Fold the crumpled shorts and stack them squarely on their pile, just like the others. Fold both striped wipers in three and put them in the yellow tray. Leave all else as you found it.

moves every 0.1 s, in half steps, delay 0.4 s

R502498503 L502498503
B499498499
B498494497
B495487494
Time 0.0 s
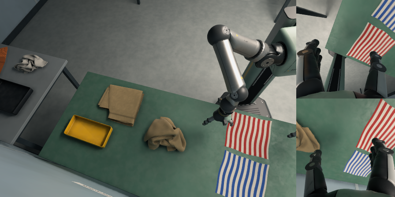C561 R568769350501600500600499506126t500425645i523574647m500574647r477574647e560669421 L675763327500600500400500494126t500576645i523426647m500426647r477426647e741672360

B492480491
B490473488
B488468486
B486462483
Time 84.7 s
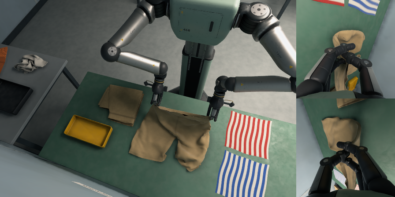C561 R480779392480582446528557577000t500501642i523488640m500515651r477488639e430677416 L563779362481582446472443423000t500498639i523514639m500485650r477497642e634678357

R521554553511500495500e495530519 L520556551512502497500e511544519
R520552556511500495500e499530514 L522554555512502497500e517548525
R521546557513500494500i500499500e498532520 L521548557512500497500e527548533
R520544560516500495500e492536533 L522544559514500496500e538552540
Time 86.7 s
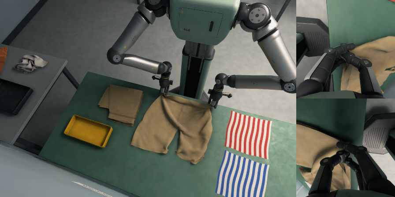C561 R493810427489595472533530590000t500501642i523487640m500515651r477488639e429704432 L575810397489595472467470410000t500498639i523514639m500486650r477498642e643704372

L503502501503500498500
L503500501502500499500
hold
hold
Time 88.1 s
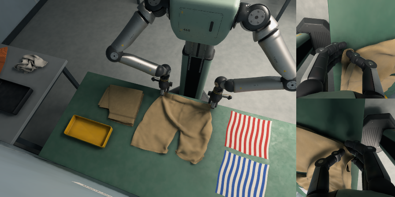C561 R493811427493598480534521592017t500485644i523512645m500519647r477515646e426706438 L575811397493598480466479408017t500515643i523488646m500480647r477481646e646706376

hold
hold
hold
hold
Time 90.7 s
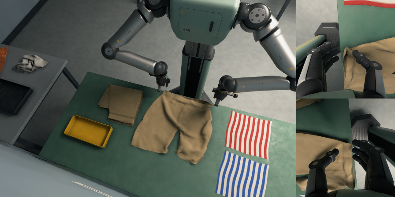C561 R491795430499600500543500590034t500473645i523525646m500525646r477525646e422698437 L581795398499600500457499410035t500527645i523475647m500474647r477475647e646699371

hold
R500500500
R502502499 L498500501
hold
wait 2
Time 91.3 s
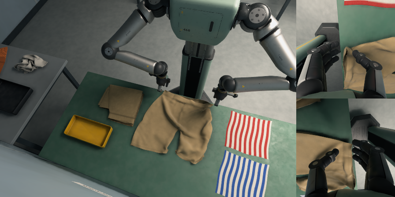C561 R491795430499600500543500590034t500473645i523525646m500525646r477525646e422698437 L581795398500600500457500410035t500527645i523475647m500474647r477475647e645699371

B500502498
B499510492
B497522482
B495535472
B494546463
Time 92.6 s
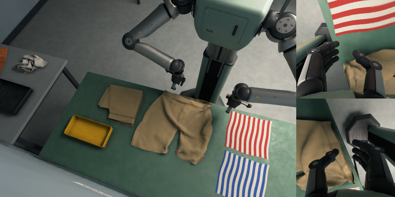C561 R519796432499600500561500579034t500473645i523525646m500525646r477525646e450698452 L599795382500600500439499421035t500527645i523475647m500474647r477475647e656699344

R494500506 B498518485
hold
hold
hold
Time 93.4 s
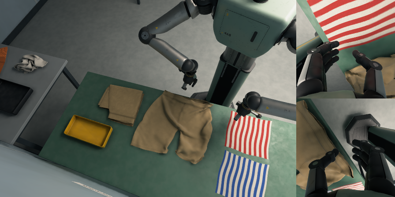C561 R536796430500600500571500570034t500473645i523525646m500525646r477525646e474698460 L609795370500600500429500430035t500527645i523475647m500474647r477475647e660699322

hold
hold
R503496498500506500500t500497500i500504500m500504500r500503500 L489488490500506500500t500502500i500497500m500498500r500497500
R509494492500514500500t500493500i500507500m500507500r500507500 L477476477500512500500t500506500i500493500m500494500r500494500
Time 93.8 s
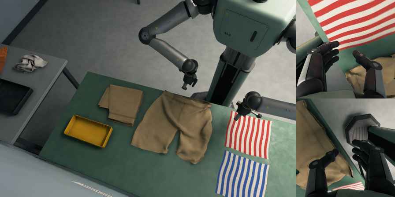C561 R537795430499600500571500571034t500473645i523525646m500525646r477525646e474698460 L610795370500600500429500429035t500527645i523475647m500474647r477475647e661699322

R515492486500520500500t500493500i500507500m500508500 L465466463500518500500t500507500i500492500m500493500r500492500
R517490482500526500500e508496463 L457460453500524500500t500506500e467462476
R519486481500530500500t500497500r500502500e506484449 L451456446500528500500e457446472
R520486479498530501500e508478444 L447456441499528498500i500499500r500499500e453440470
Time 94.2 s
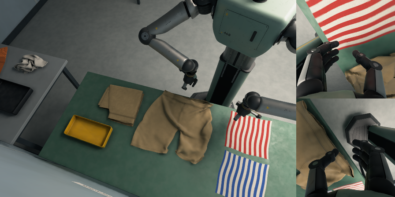C561 R537795430500600500573500568037t500472645i523527647m500526646r477527646e474698459 L608793368499600500427500432037t500528645i523474647m500474647r477474647e661698322

R521486480498530501500e511478444 L445460437499530498500e459448476
R519486481500532500500e511486453 L445466437500532500500e464448482
R521486480500532500500e512484455 L446472435500532500500e463450485
R521486480500532500500e513480452 L444480431500532500500e466464490
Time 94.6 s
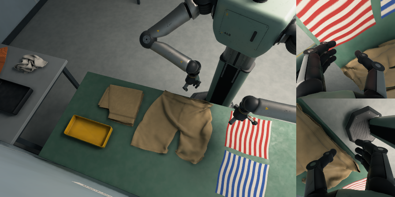C561 R541793426500600500585500552049t500466645i523532647m500533646r477532646e476697452 L598785357499600500416500446049t500534645i523467647m500468647r477467647e654690317

R521488480500530500500e514484458 L445490433500532500500e466480495
R520488479500532500500e514482458 L447496432500532500500
R520486479500532500500e516478457 L447498432498532501500
R519486481500532500500e515480463 L447500432498532501500
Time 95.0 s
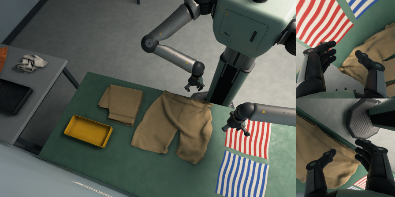C561 R545790421500600500595500531050t500466645i523533647m500533646r477532646e478694440 L586778343500600500405500468049t500534645i523467647m500467647r477467647e646678313

R521486480500532500500e516482465 L448500431498532501500
R521488480497532499500e521476461 L451502431500532500500
R519488481497530499500e518480468 L451504431500532500500
R519486481500530500500e513488476 L450506430498532501500
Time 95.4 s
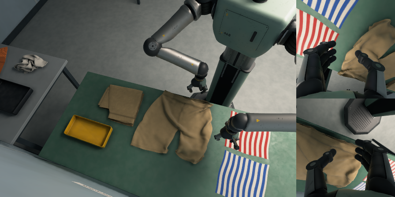C561 R549787416500600500600500507050t500466645i523533647m500533646r477532646e482690431 L574778328500600500400500492049t500534645i523467647m500467647r477467647e639675312

R517486482500528500500e515484475 L454508437498530501500
R515488486500524500500e516474472 L462508446498526501500
R513492490500518500500e511480479 L472506458498520501500
R509494492500514500500 L480504470498514501500
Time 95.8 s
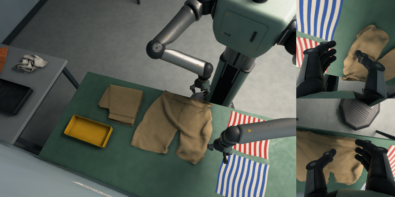C561 R553785411500600500599500483050t500466645i523533647m500533646r477532646e486686422 L563779312500600500401500516049t500534645i523467647m500467647r477467647e629673313

L489502486
hold
hold
L502498503500500500500
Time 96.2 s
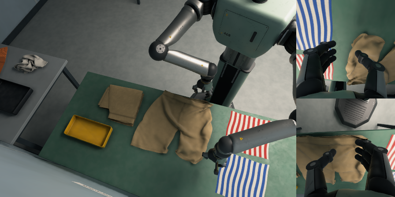C561 R556783408500600500595500467050t500466645i523533647m500533646r477532646e490682417 L555781300500600500406500533049t500534645i523467647m500467647r477467647e619673315

hold
hold
L499498503
hold
hold
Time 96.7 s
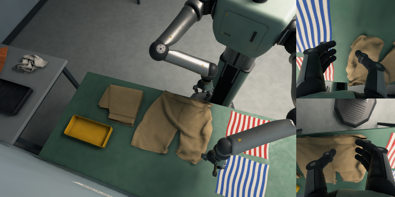C561 R557783407500600500594500466050t500466645i523533647m500533646r477532646e490682416 L554781299500600500406500535049t500534645i523467647m500467647r477467647e617674315

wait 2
L502504503500504500500t500496500i500503500m500503500r500504500
L503510505500506500500t500495500i500505500m500505500r500505500
L504516507500510500500t500495500i500505500m500505500r500506500
L504518507500512500500t500495500i500505500m500505500r500505500
L502522508500512500500i500501500m500501500r500502500
L502526508498514501500t500488497i500506499m500506499r500506499
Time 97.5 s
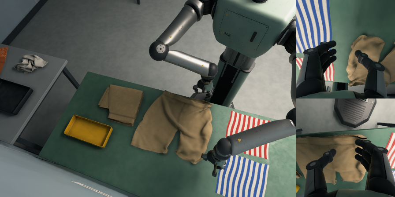C561 R557783407500600500594500466050t500466645i523533647m500533646r477532646e490682416 L554782299500600500407500536047t500533645i523468647m500469647r477469647e617674316

R500498504 L503528510498514501500t500498500i500502500m500502500r500501500
L505528509500514500500t500493498i500504499m500504499r500505499
L505528509500514500500t500503501i500500501m500499500r500499500
L503528510500514500500
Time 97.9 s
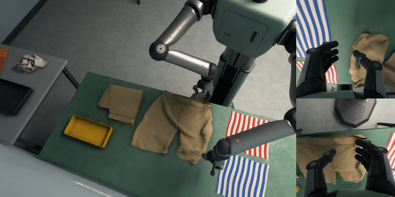C561 R557783407500600500594500466050t500466645i523533647m500533646r477532646e490682416 L555787300500600500410500544037t500528645i523473647m500473647r477474647e616676316

L503528510500514500500t500504501
L503528510500514500500
L503530510498514501500
L505532511498514501500
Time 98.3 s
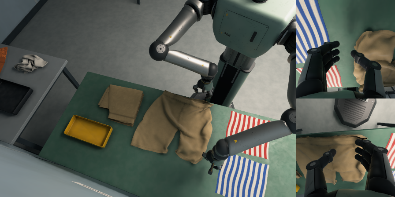C561 R557783408500600500594500466050t500466645i523533647m500533646r477532646e490682416 L556794301500600500416500554030t500523644i523476647m500476646r477477646e615679317

L505532511500512500500
L500532512500510500500
L495532515500506500500
L490530518
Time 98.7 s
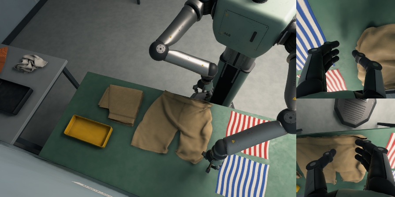C561 R557783408500600500594500466050t500466645i523533647m500533646r477532646e490682416 L556801303500600500422500562034t500526645i523475647m500475646r477475646e614682318

L481522523
L476512526
L476506526
L481506523
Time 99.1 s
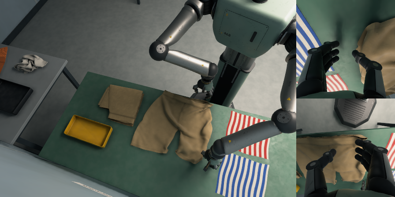C561 R557783408500600500594500466050t500466645i523533647m500533646r477532646e490682416 L556808305500600500426500567034t500526645i523475647m500475646r477475646e611687321

L487510517
L495512510
hold
hold
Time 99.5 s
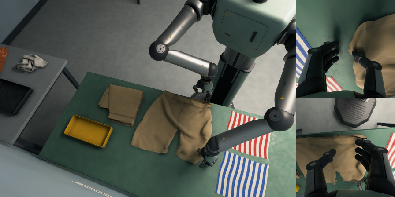C561 R557783408500600500594500466050t500466645i523533647m500533646r477532646e490682416 L551811310500600500426500567034t500526645i523475647m500475646r477475646e606690324

hold
Lt500500501i500503499m500501500r500501500
Lt500496500i500506499m500504500r500504500
hold
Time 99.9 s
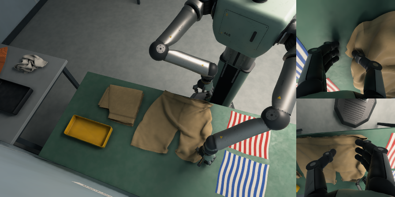C561 R557783408500600500594500466050t500466645i523533647m500533646r477532646e490682416 L549813312500600500426500567033t500526644i523475647m500475646r477475646e604692325

Lt500496500i500505500m500504500r500504500
Lt500496500i500504500m500504500r500504500
Lt500496500i500504500m500504500r500504500
Lt500496500i500505500m500504500r500504500
Lt500496500m500504500r500504500
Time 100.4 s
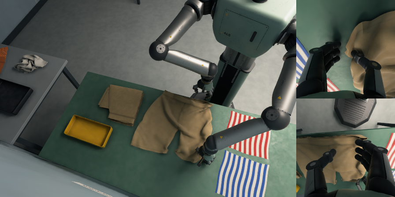C561 R557783408500600500594500466050t500466645i523533647m500533646r477532646e490682416 L549813312500600500426500567027t500523644i523480646m500478646r477479646e604692325

Li500504500m500504500r500504500
Lt500496500i500505500m500504500r500504500
Lm500504500r500504500
Lt500497500i500505500m500504500r500505500
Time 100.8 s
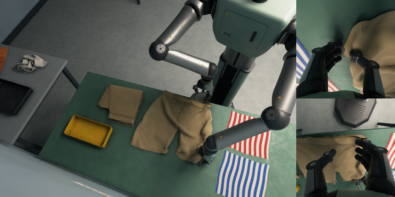C561 R557783408500600500594500466050t500466645i523533647m500533646r477532646e490682416 L549813312500600500426500567019t500519644i523485646m500483646r477483646e604692325

Lt500497500i500505500m500504500
Lt500497500i500505500m500504500r500505500
Lt500497501i500505500m500504500r500505500
Lt500497501i500505500m500504500r500505500
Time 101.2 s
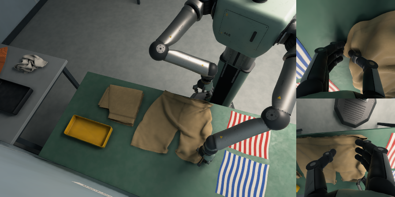C561 R557783408500600500594500466050t500466645i523533647m500533646r477532646e490682416 L549813312500600500426500567011t500516644i523490647m500487646r477487646e604692325

Lt500496500i500505500m500504500r500505500
Lt500495500m500504500r500505500
Lt500495500m500505500r500505500
Lt500495500m500505500
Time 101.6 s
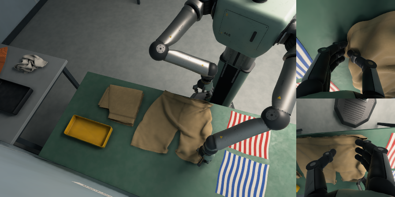C561 R557783408500600500594500466050t500466645i523533647m500533646r477532646e490682416 L549813312500600500426500567004t500513645i523495647m500491646r477493647e604692325

Lt500500499m500507500
Lt500489495i500506497m500507496r500506497
Lt500479488i500511494m500513493r500511494
Lt500471483i500515492m500517490r500514492
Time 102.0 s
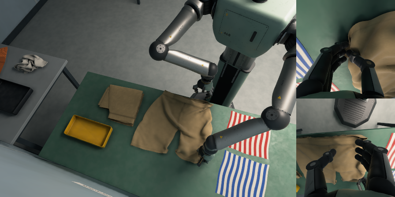C561 R557783408500600500594500466050t500466645i523533647m500533646r477532646e490682416 L549813312500600500426500567000t500510645i523499647m500493648r477498647e604692325

Lt500475485i500511494
Lt500480488i500506497m500517492r500505497
Lt500483489i500502499
hold
hold
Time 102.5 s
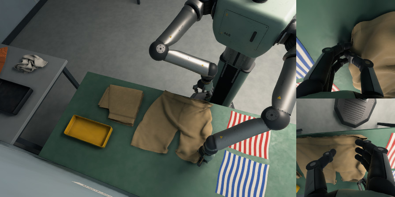C561 R557783408500600500594500466050t500466645i523533647m500533646r477532646e490682416 L549813312500600500426500567000t500502642i523508642m500494647r477508642e604692325

Lt500484489m500522490
Lt500481488m500524490
L503502501t500481488
hold
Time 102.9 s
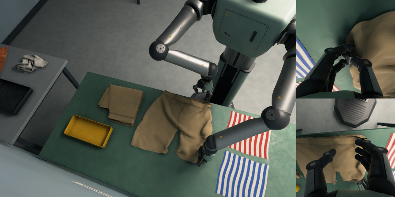C561 R557783408500600500594500466050t500466645i523533647m500533646r477532646e490682416 L549813312500600500426500567000t500499641i523514639m500490648r477513639e604692325

Lt500481488m500525490
hold
Lt500481487
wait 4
L509494495
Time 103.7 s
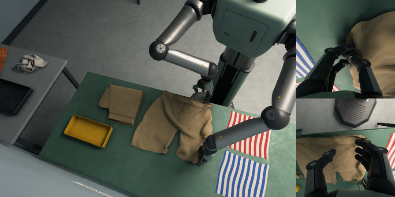C561 R557783408500600500594500466050t500466645i523533647m500533646r477532646e490682416 L549813312500600500426500567000t500498642i523514639m500489649r477513639e604692325

L514484489
L519478481500496500500
L521478480500490500500m500527488
L521480478500484500500
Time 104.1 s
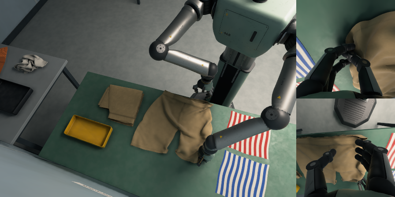C561 R557783408500600500594500466050t500466645i523533647m500533646r477532646e490682416 L549813312500600500426500567000t500499642i523514639m500489649r477513639e604692325

L519484474500480500500
L516486472498478501500
L515490475500480500500t500508503i500482507m500508496r500483507
L513492476500482500500
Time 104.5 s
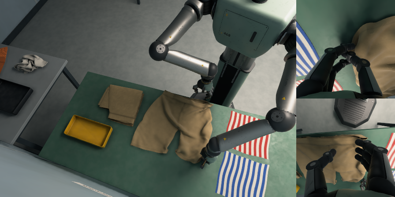C561 R557783408500600500594500466050t500466645i523533647m500533646r477532646e490682416 L552809308500600500423500564000t500497642i523514639m500488650r477513639e608689323

L511494479500484500500r500486506
L507496484500488500500t500504501m500506497
L505498490500490500500i500498501m500505498
L502498496
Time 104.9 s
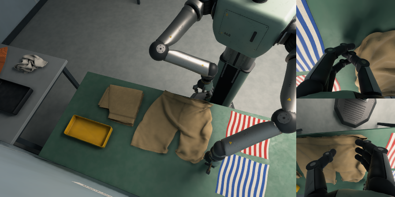C561 R557783408500600500594500466050t500466645i523533647m500533646r477532646e490682416 L556807302500600500415500552000t500499642i523511641m500488650r477510641e612688321

Lt500497499i500501500m500505498r500501500
Lt500496499m500505498
hold
Lt500498499
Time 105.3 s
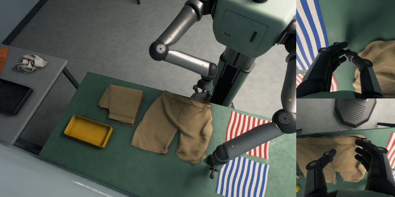C561 R557783408500600500594500466050t500466645i523533647m500533646r477532646e490682416 L557806298500600500410500543000t500507645i523496646m500492648r477497646e612688321

hold
L501496502t500499499m500504498r500499500
hold
L502496503
Lt500498499m500505498r500501500
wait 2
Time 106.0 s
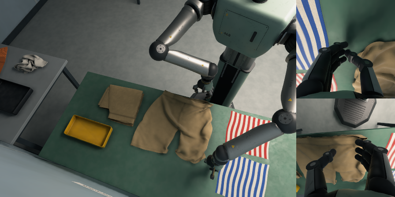C561 R557783408500600500594500466050t500466645i523533647m500533646r477532646e490682416 L558806298500600500410500543000t500506645i523497646m500492648r477497646e612688321

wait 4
Lm500504498
hold
hold
L499496505t500500499i500498500m500502499r500498500
L496494509t500510501i500489501m500493500r500488501
L495492510t500521501i500480501m500482500r500477501
L493492511t500525500i500477500m500478499r500475500
L492490514i500482500
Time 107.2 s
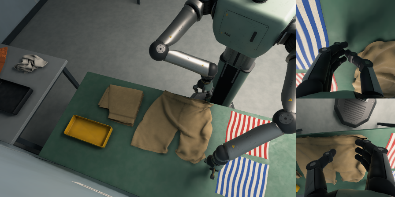C561 R557783408500600500594500466050t500466645i523533647m500533646r477532646e490682416 L558806298500600500410500543000t500506645i523497646m500492648r477498646e613688320

L491490515m500491499
L492490514t500505500m500497500
L492490514
L492488514
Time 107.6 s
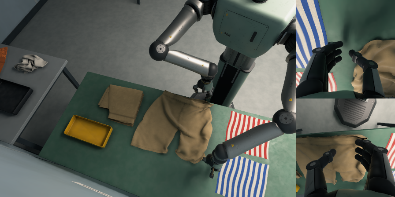C561 R557783408500600500594500466050t500466645i523533647m500533646r477532646e490682416 L556805299500600500410500543026t500521645i523481647m500478648r477479647e612688320

L493490516m500501500
L492490514
L493492511
L495492510
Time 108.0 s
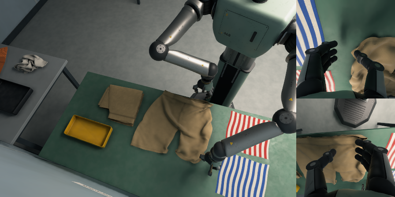C561 R557783408500600500594500466050t500466645i523533647m500533646r477532646e490682416 L554803302500600500410500543045t500532645i523471647m500469647r477470647e612687320

L498494508
L499496505
hold
hold
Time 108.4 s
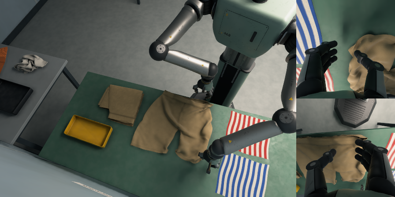C561 R557783408500600500594500466050t500466645i523533647m500533646r477532646e490682416 L553802304500600500410500543045t500532645i523470647m500470647r477470647e611686320

hold
Lt500502501i500496501m500498501r500496501
Lt500512504i500483502m500487503r500483502
Lt500524504i500458500m500472503r500455498
Lt500534501i500444490m500463500r500441488
Lt500531497i500452485m500469496r500448481
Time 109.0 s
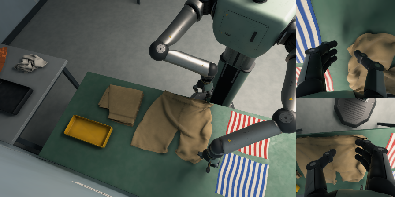C561 R557783408500600500594500466050t500466645i523533647m500533646r477532646e490682416 L552801305500600500410500543044t500532645i523470647m500470647r477470647e611686320

Lt500522496i500472486m500482496r500474487
Lt500513496i500487491r500489492
Lt500508498i500490492r500494496
Lt500504499
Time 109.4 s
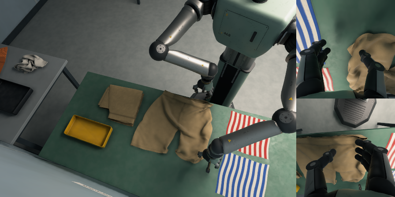C561 R557783408500600500594500466050t500466645i523533647m500533646r477532646e490682416 L552801305500600500410500543090t500552649i523432648m500444651r477430647e611686320

L502498503500496500500t500494500i500494496m500503500r500496497
L500498504500492500500t500488500m500507500
L500498504500488500500m500509500
L499498505498482501500t500491499m500510500
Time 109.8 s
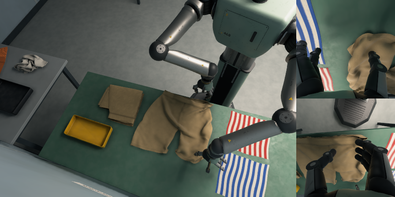C561 R557783408500600500594500466050t500466645i523533647m500533646r477532646e490682416 L552801305500600500410500543126t500573646i523403633m500427647r477401632e611686320

L499498505498478501500t500493499m500510499
L500498507499476498500t500494499m500510499
L500498507500476500500t500495500m500510500
L497498507500476500500t500494500m500510500
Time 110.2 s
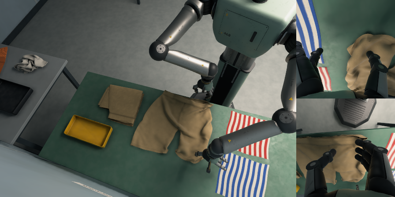C561 R557783408500600500594500466050t500466645i523533647m500533646r477532646e490682416 L552801305500600500407500538114t500565646i523397629m500434647r477398629e611686320

L499500505500476500500t500493500m500511500
L498498508500476500500t500492500m500512500
L500498507500474500500t500492500m500512500
L498498508500474500500t500492500m500512500
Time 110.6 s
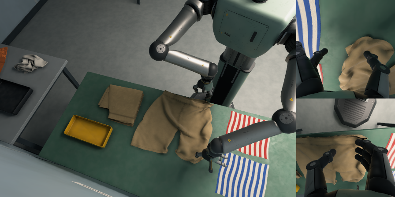C561 R557783408500600500594500466050t500466645i523533647m500533646r477532646e490682416 L552801306500600500402500521094t500558645i523397629m500446646r477398629e612687320

L498498508500476500500t500492500m500512500
L498498508500476500500t500491500m500512500
L499498505500476500500t500491500m500505500
L499500505500476500500t500491500m500505500
